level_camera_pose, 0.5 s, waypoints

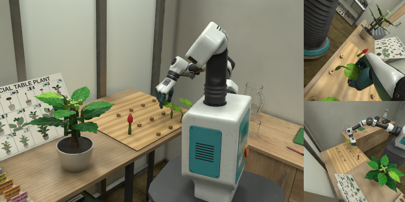R 105 698 1553, -4 100 2, -65 -1 -76, 22, tips 15 20 124, 15 69 125, 7 44 64, -10 42 57, -22 41 52. Base. Camera 823, 2 40 92, 100 -6 0
R526675638496600502435499424022t500500500i500500500m500500500r500500500l500500500 B500500500

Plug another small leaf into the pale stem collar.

R509631638498600505408500461006t500506499i500493499l501499501
